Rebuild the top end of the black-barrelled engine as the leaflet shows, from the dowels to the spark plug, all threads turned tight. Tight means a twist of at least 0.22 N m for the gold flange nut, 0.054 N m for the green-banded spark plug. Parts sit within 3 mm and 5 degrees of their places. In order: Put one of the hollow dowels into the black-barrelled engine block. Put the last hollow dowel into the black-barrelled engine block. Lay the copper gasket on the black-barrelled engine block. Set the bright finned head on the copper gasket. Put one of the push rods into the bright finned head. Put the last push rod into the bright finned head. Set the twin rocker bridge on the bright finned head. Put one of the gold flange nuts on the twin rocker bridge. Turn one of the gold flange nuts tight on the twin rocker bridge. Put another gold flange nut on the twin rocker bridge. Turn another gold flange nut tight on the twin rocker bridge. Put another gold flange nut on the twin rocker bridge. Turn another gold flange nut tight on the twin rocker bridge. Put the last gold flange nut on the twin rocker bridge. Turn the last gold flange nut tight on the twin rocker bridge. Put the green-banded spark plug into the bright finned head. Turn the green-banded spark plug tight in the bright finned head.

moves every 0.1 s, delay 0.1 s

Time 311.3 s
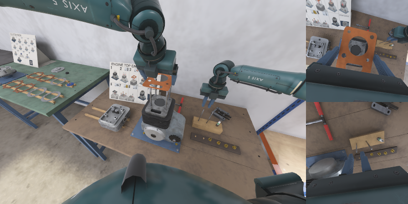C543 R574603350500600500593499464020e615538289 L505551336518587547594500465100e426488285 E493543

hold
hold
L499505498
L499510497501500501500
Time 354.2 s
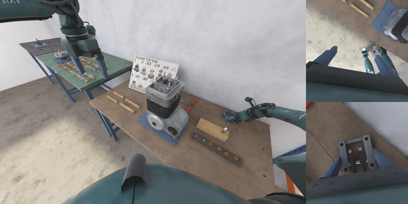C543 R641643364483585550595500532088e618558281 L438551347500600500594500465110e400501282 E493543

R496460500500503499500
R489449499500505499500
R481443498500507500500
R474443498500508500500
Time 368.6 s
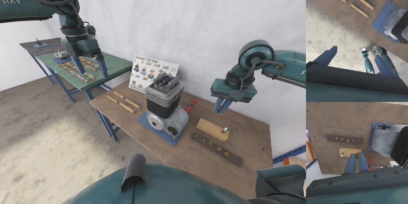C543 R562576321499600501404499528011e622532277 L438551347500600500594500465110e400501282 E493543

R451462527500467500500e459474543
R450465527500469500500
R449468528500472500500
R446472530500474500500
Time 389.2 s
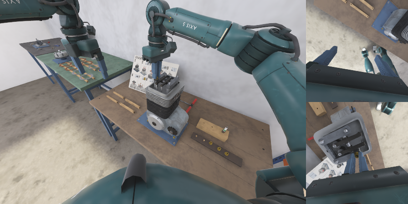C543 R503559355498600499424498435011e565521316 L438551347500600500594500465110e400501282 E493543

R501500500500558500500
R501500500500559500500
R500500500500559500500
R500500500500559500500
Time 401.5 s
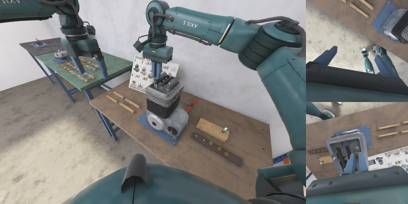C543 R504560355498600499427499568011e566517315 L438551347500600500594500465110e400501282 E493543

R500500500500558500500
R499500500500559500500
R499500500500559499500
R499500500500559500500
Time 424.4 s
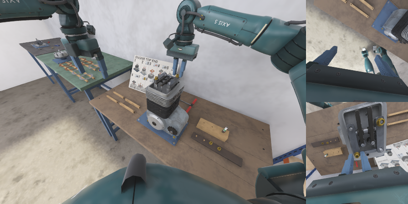C543 R528559358499600499414499551021e584518310 L438551347500600500594500465110e400501282 E493543

R500500501500441500500e499501501
R500500500500441500500
R500500500500451500487
R500501500500474500500
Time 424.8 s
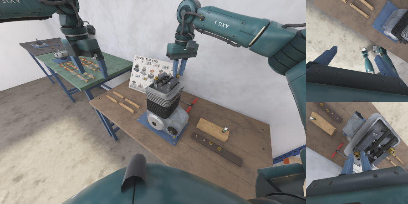C543 R528559358499600500406499465021e584520310 L438551347500600500594500465110e400501282 E493543

R500500500500493500500
hold
hold
R501500500500500500496
hold
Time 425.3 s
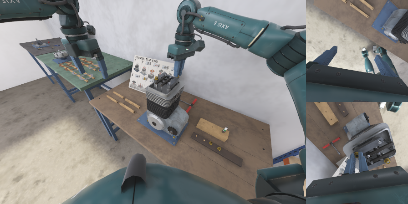C543 R528559358498600499417498444011e584520310 L438551347500600500594500465110e400501282 E493543

hold
R501500500500525500500
R501500500500550500500
R501500500499558500500
R500500500499559500500e500494498
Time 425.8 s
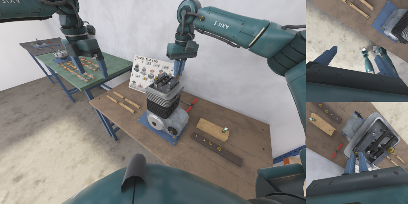C543 R528559358498600500401498488011e584520310 L438551347500600500594500465110e400501282 E493543

R500500500500559499500
R500500499500559499500
R500500499500558500500
R500500499500559500500
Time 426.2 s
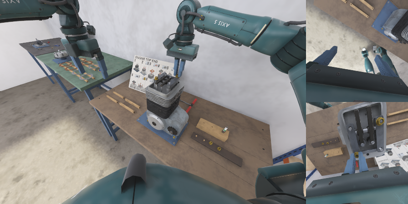C543 R528559358499600499429500570011e584518310 L438551347500600500594500465110e400501282 E493543

R499500499500559500500e499492498
R499500500500559500500
R499500500500558500500
R499500500500559500500
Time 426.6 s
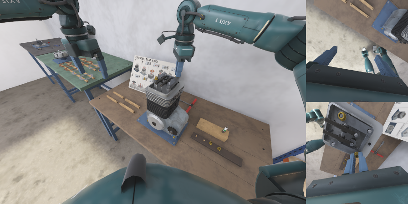C543 R528559358499600499510501599011e584515309 L438551347500600500594500465110e400501282 E493543

R499500500500559500500
R499500500500559500500e498491498
R499500501500559500500
R499500501500558500500
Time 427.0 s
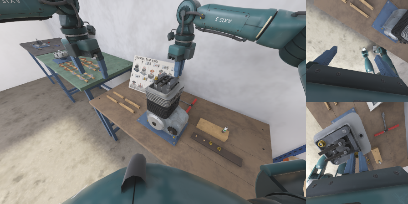C543 R528559358499600499584501554011e583513308 L438551347500600500594500465110e400501282 E493543

R499500501500558500500
R499500501500559499500
R499500501500559499500e496490497
R500500501500559500500
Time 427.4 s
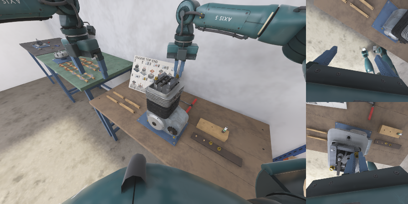C543 R528559358499600499595501468011e583511307 L438551347500600500594500465110e400501282 E493543

R500500501500559500500
R500500501500559499500
R500500501500559499500
R501500501500554499510e496490496
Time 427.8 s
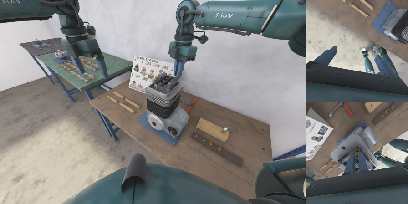C543 R528559358499600499534499406011e582507306 L438551347500600500594500465110e400501282 E493543

R501500501500533500500
R500500500500512500500
R500500500
R500500500500495500500
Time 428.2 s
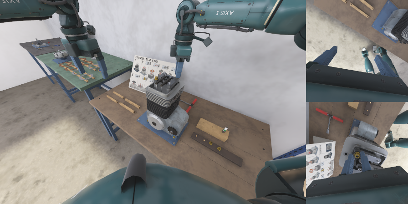C543 R528559358498600499492499400021e581504305 L438551347500600500594500465110e400501282 E493543

R500500500500474500500
R500500500500453500500
R500500500500443500500
R500501500500442500500
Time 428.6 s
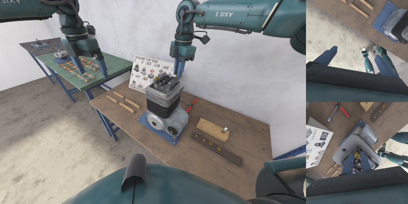C543 R528559358499600499540500408021e581506306 L438551347500600500594500465110e400501282 E493543

R500500500500441501500
R499500500500441501500e501505502
R500500500500441500500
R500500499500442500500
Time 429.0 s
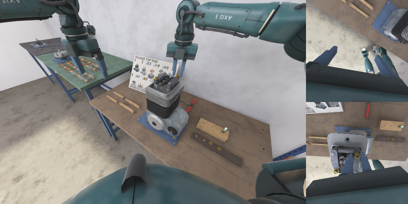C543 R528559358499600499597501474021e582509307 L438551347500600500594500465110e400501282 E493543

R500500500500442501500
R500500500500441501500
R501500500500441500500
R500500499500440500500e501504501
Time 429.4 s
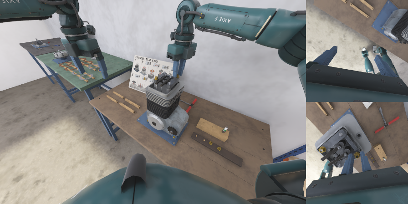C543 R528559358499600499581502559021e583513308 L438551347500600500594500465110e400501282 E493543

R500500500500441501500
R500500500500441501500
R500501500500442500500
R500501500500441500500
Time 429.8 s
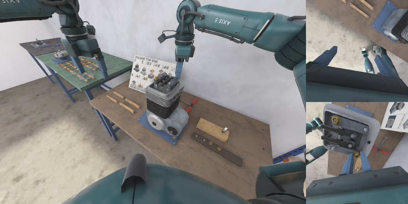C543 R528559358499600499504501600021e583515309 L438551347500600500594500465110e400501282 E493543

R500500500500441500500
R501500501500441501500e501502500
R500500500500441501500
R500499500500441500500
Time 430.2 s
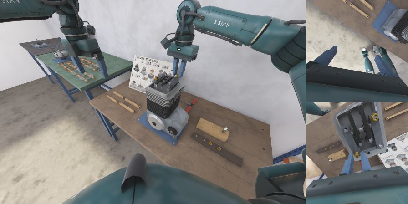C543 R528559358498600499424499565021e584517310 L438551347500600500594500465110e400501282 E493543

R500500500500442500500
R500500500500442500500
R500500501500441500500
R500500500500444500487
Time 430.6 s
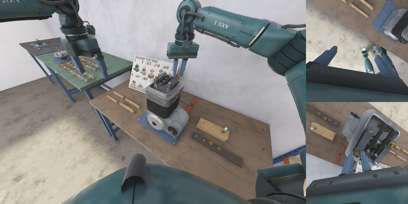C543 R528559358499600499402499482021e584520310 L438551347500600500594500465110e400501282 E493543

R500501500500467500500
R500500500500488500500
hold
R500500501500505500500
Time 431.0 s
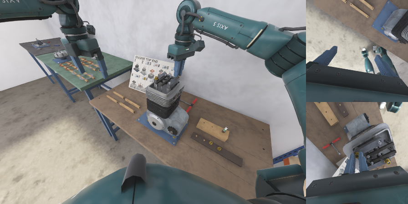C543 R528559358499600499418498443011e583521311 L438551347500600500594500465110e400501282 E493543

R500500500500525500496e501494498
R500500500500547500500
R500500500500558500500
R500500500500559500500
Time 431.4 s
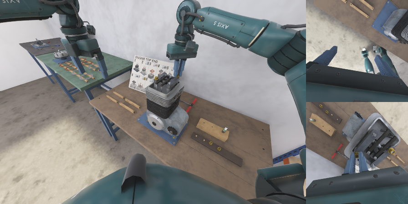C543 R528559358499600499401498489011e583520310 L438551347500600500594500465110e400501282 E493543

R500500500500558500500
R500500500500559499500
R500500500500559499500e499492498
R500500500500559500500
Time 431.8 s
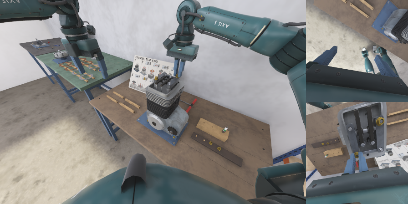C543 R528559358499600499429500571011e584519310 L438551347500600500594500465110e400501282 E493543

R500500500500558500500
R499500500500558500500
R499500500500559500500
R499500500500558500500e499493498
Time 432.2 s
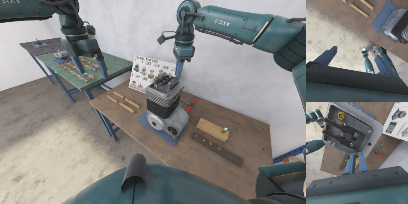C543 R528559358499600499511501599011e584516309 L438551347500600500594500465110e400501282 E493543

R499500500500558499500
R499500500500559499500
R499500500500559500500e498492498
R499500501500559500500
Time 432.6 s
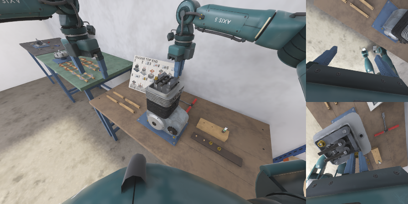C543 R528559358499600499584501554011e583513308 L438551347500600500594500465110e400501282 E493543

R499500501500559500500
R499500501500559500500
R499500501500558499500
R500500501500559499500e497490497
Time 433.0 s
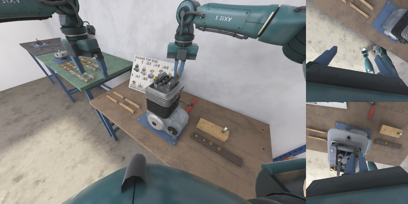C543 R528559358498600499595501468011e583510307 L438551347500600500594500465110e400501282 E493543

R500500501500559499500
R500500501500559499500
R500500501500558499500
R500500501500555499510
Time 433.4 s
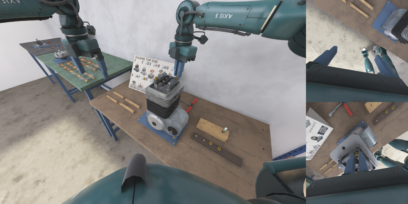C543 R528559358499600499534499406011e582507306 L438551347500600500594500465110e400501282 E493543

R500500501501534500500
R500500501501512500500
R501500500
hold
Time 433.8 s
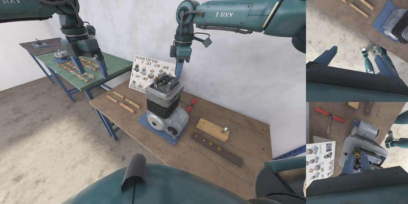C543 R528559358499600500493499400021e581505305 L438551347500600500594500465110e400501282 E493543

hold
R500500500500475500500e500501500
R500500500500450500500
R500500500500442500500
R500500500499442500500
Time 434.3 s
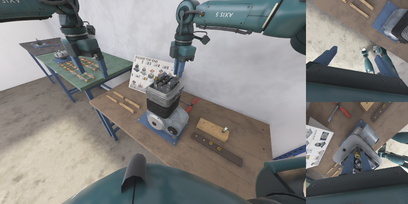C543 R528559358499600500540500408021e581506306 L438551347500600500594500465110e400501282 E493543

R500500500500441500500
R499501499500441501500
R500500499500441501500e502505502
R500500500500441500500
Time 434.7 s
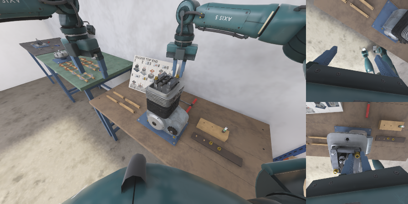C543 R528559358499600499596501474021e583510307 L438551347500600500594500465110e400501282 E493543

R500500500500441500500
R500500500500442500500
R501500500500441501500
R500500500500441501500
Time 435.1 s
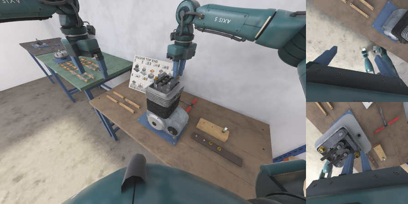C543 R528559358499600499581501559021e583513308 L438551347500600500594500465110e400501282 E493543

R500500500500442500500e500503501
R500500500500442500500
R500500500500441500500
R500501500500441500500
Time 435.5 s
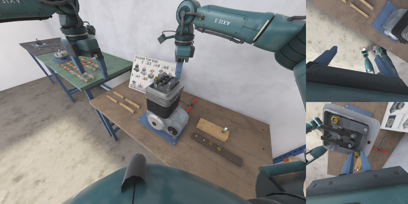C543 R528559358499600499504501600021e583515309 L438551347500600500594500465110e400501282 E493543

R500500500500441501500
R500500500500441501500
R500500500500441500500e499501501
R500500500500442500500
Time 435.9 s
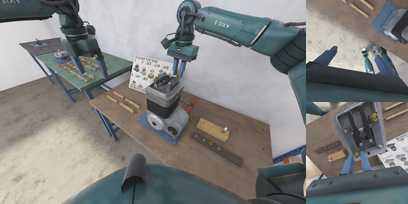C543 R528559358498600499424499565021e584518310 L438551347500600500594500465110e400501282 E493543

R500500500500441500500
R501501501500442500500
R500500501500441500500
R500500500500445500487
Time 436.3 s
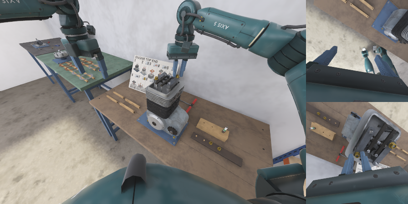C543 R528560358499600499402498483021e584520310 L438551347500600500594500465110e400501282 E493543

R500500500500466500500
R500500500500488500500
hold
R500500500500504500500
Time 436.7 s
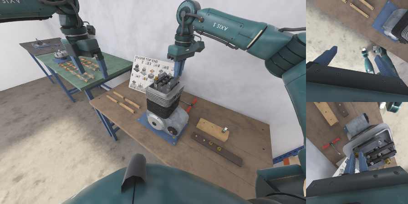C543 R528560358499600499417498444011e584522311 L438551347500600500594500465110e400501282 E493543

R500500500500525500496
R500500500500547500500e501494498
R500500500500557500500
R500500500500558499500
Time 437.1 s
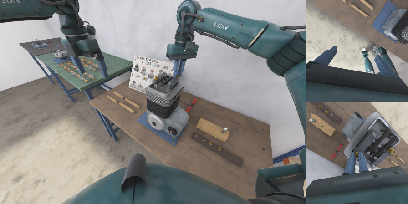C543 R528560358498600499401498489011e584520310 L438551347500600500594500465110e400501282 E493543

R500500500500559499500
R500500500500560500500
R500500500500558500500e501493497
R500500500500558500500
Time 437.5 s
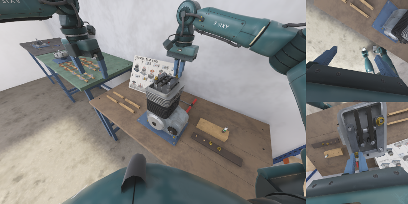C543 R528560358499600499429500571011e584519310 L438551347500600500594500465110e400501282 E493543

R500500500500558500500
R499500500500558499500
R499500500500559499500
R499500500500559500500e500492497
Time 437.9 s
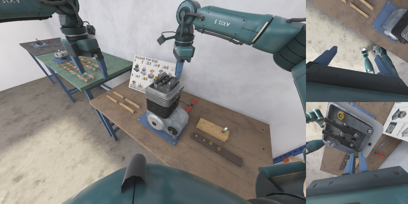C543 R528560358499600499511501599011e583516309 L438551347500600500594500465110e400501282 E493543

R499500500500558500500
R499500500500559500500
R499500500500559500500
R499500501500559499500
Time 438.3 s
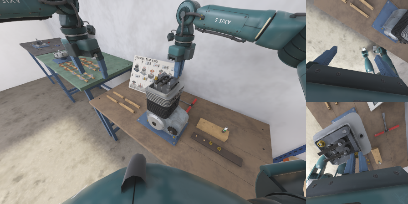C543 R528560358499600499584502554011e583513308 L438551347500600500594500465110e400501282 E493543

R499500501500558499500e497491497
R499500501500559500500
R499500501500559500500
R500500501500559499500
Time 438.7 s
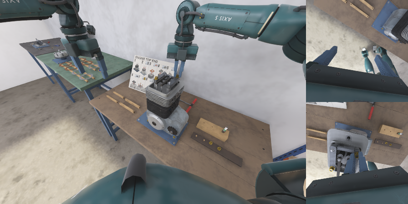C543 R528559358499600499595501468011e583510307 L438551347500600500594500465110e400501282 E493543

R500500501500559499500
R500500501501559499500e497490497
R500500501501558499500
R500500501500555499510
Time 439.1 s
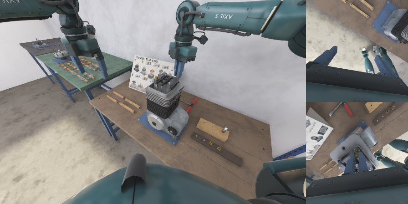C543 R528560358499600499534500406011e582507306 L438551347500600500594500465110e400501282 E493543

R500500501500534500500
R500500500500512500500
hold
R501500500500496500500
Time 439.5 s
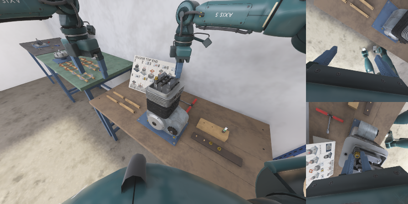C543 R528560358499600499493499400021e581505305 L438551347500600500594500465110e400501282 E493543

R500500500500475500500
R500500500500452500500
R500500500500442500500e502506502
R500500500500441501500
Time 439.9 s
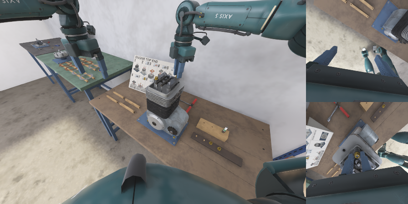C543 R528560358499600499540500408021e582507306 L438551347500600500594500465110e400501282 E493543

R499500499500441501500
R500500500500441500500
R500500500500441500500
R500500500500441500500
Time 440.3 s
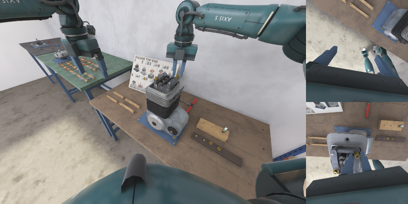C543 R528560358499600499597501474021e582510307 L438551347500600500594500465110e400501282 E493543

R500500500500441501500e501504501
R500500500500441501500
R500500500500441500500
R500500500500441500500
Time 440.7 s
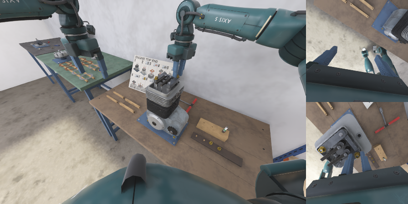C543 R528559358499600499581502559021e583513308 L438551347500600500594500465110e400501282 E493543

R500500500500441501500
R501500500500441501500
R501501500500441500500e501503501
R500500500500441500500
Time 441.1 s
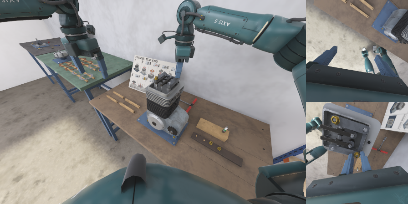C543 R528559358498600499504501600021e584516309 L438550347500600500594500465110e400501282 E493543

R499500500500441500500
R500500500500442500500
R500500500500441501500
R500500500500441501500
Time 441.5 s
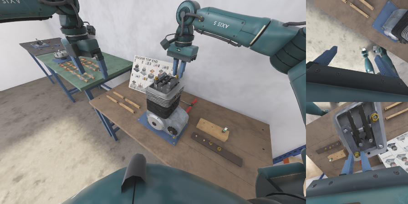C543 R528560358499600499425500566021e584518310 L438551347500600500594500465110e400501282 E493543

R501500500500441500500e499501501
R500500500500441500500
R499500501500441500500
R500500501500446500479
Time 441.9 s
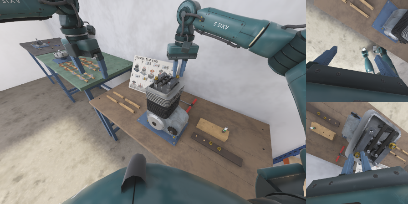C543 R528560358499600499402498482021e584520310 L438551347500600500594500465110e400501282 E493543

R500500500500466500500
R500500500500488500500
hold
hold
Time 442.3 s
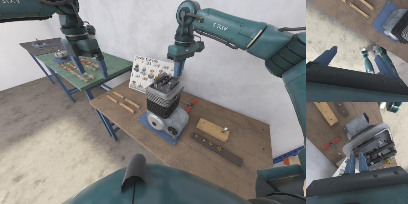C543 R528560358499600499417498444011e583521311 L438551347500600500594500465110e400501282 E493543

hold
R501500500500525500500
R501500500500550500500
R501500500500558500500e501494498
R500500499500559499500
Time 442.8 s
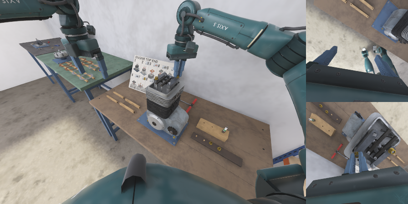C543 R528560358498600499401498489011e584521311 L438551347500600500594500465110e400501282 E493543

R500500499500558499500
R500500499500558500500
R500500499500558500500
R499500499500559500500e500493498
